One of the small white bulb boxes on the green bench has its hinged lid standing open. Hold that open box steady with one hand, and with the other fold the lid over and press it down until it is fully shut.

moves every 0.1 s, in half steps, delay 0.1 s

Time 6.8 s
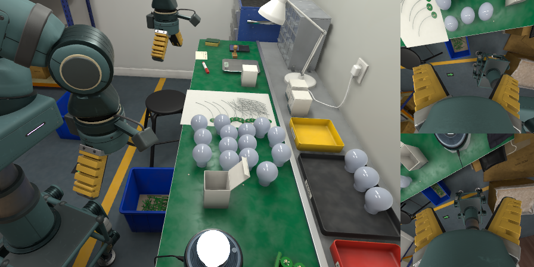C540 R465585325500600500464500407087e392496311 L478580440500600500464500407087e407485448

hold
R502504504500500498500 L504502498
R503510512498498494500 L510506495498502498500
R506520528499494490500 L521514489498504494500
R510530545497492484500 L531524484496504492500
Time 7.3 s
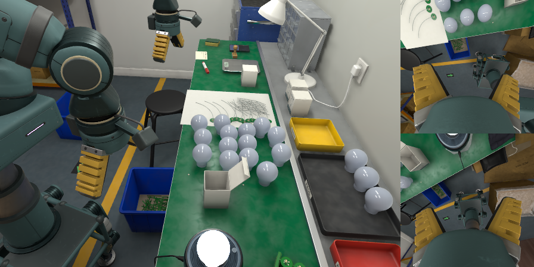C540 R465586327503600499465500406087e392496312 L479581439501600499463500407087e408485448

R515544559495490476500 L545534474495506490500
R520556571494488472500 L558542467493508488500
R522562577494486470500 L564546463493510484500
R524564577496486470500 L566548464493510484500
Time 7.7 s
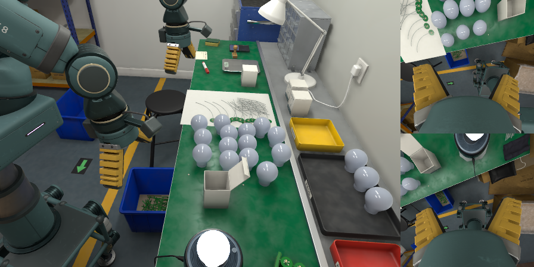C540 R469597341521598497473502404087e395496319 L490589433509599495458499409087e416490446

R524564573496486470500 L566548464491510483500
R526568572494488470500 L566548464491510481500
R530572570494488472500 L568548464493510482500
R532574566496488472500 L568548464493510482500
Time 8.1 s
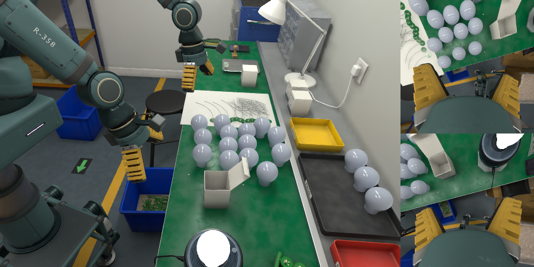C540 R474611356542591496483504402087e401500341 L504599425520597488451500413087e427498445

R537576556495488474500 L568550462491510483500
R541576548493488474500 L566548464491510483500
R546580543493490474500 L568548462493510482500
R548578533495490476500 L564546465493510484500
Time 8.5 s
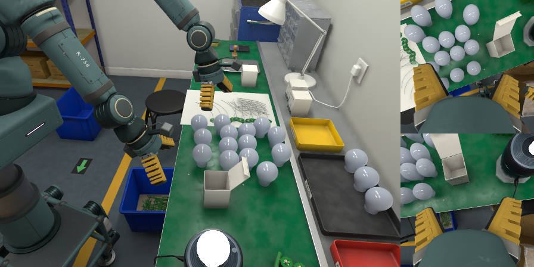C540 R482628368558582497493502400087e403518378 L518610417530593480445501417087e438510443

R547576525497492478500 L558542465493510484500
R541568516497494482500 L550534473493506486500
R531552512497496486500 L535524480495504490500
R520532507498496492500 L521516487498504494500
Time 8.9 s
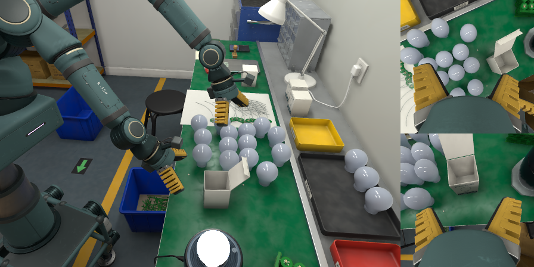C540 R491643373568573499498500400087e403545394 L530618410539588474440503420087e446522443

R510516503500498496500e497534510 L510508493
Re498516506
R502502500
L500500502
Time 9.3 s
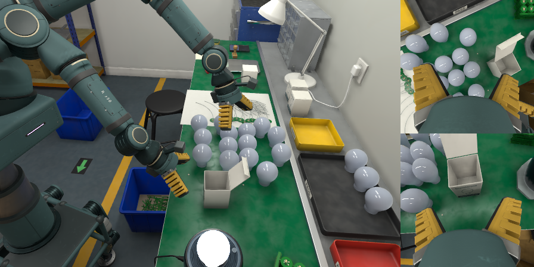C540 R493646374571571500500500400087e403553397 L532620409540588473439503421087e448526442

hold
hold
R506506500 L506504498498502496500
R512514499 L516508495496504494500
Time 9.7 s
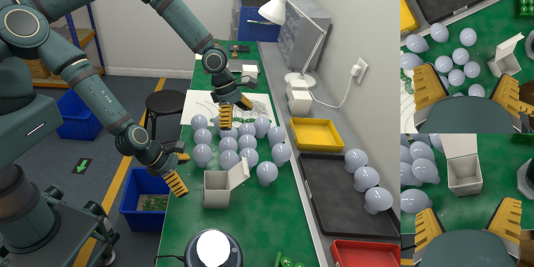C540 R494646374571571500499500400087e403553397 L532620409540587473439504421087e448526442

R524524499 L531516492493508488500
R532530500 L545524486491512481500
R534532500 L557534479489514477500
R532532498 L566540472487516475500
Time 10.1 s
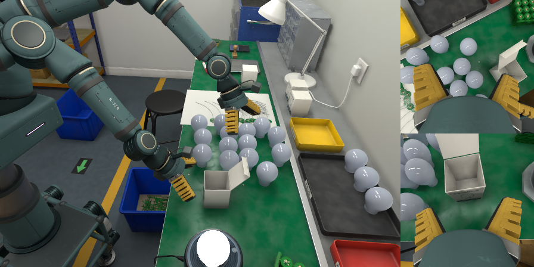C540 R499652374570571500499500400087e406557393 L540624407547581465434506425087e450534446

R530528498 L562546465489514477500
R524526499 L554548459491510479500
R518518501 L539546450493508486500
R512512499500500500480 L523544445495506490500
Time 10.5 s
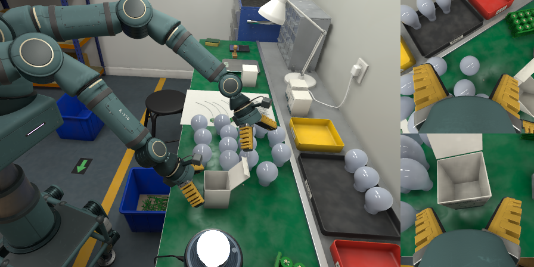C540 R505658373570571500499500400087e411564387 L552633399555571455429511431087e455557446

R508506500 L511540445496504492500
L505532452
R500500500 L502522464498500498500
L501514480
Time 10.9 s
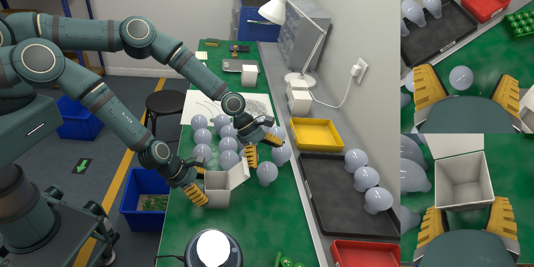C540 R506659373570571500499500400070e412566385 L555641388556567452427513433087e457569438

L501508490
hold
hold
hold
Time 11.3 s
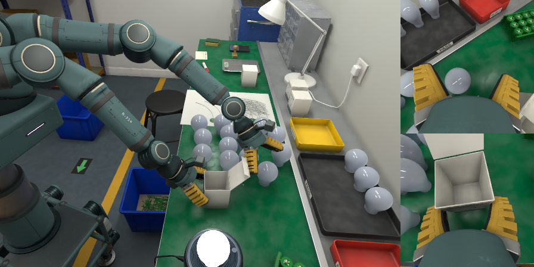C540 R506659373570571500499500400070e412566385 L555643386557567452428513432087e457571436

L492492500500502500500
L482484499
L466470496502504500500
L452464493504508500500
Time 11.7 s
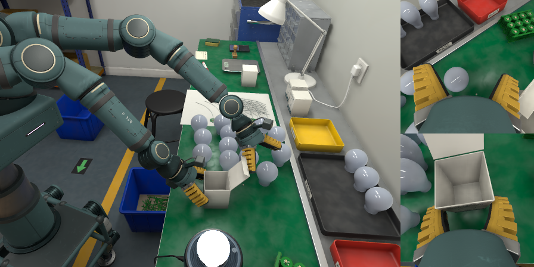C540 R506659373570571500499500400070e412566385 L552640386556567451427513433087e457568438

L441466489506514502500
L433478486508516502500
L431496484508518502500
L435514482508518502500
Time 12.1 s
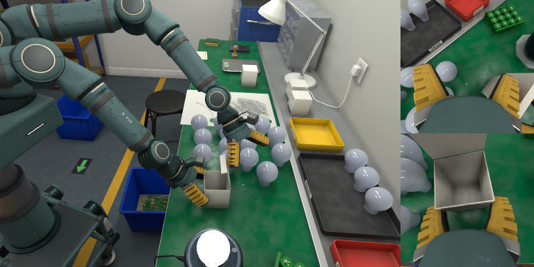C540 R506659373570571500499500400070e412566385 L539634383551570450421516441087e455553444

L445530485508518502500
L457538484506516502500
L471540488506512502500
L484532491504508502500
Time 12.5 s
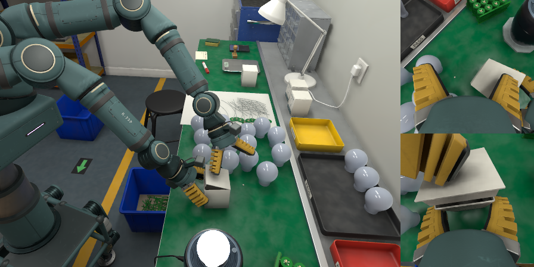C540 R506659373570571500499500400070e412566385 L528641380544573447414517452087e454551445

L492524494502506500500
L496516498502504500500
L498510500
hold
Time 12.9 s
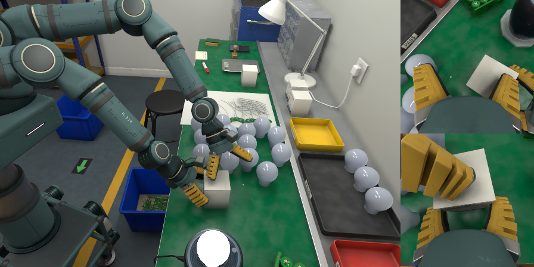C540 R506659373570571500499500400070e412566385 L527644379541574447412517456087e455554445

L498508500500500500500
hold
R500500500500500500517 L498506500
L498498502
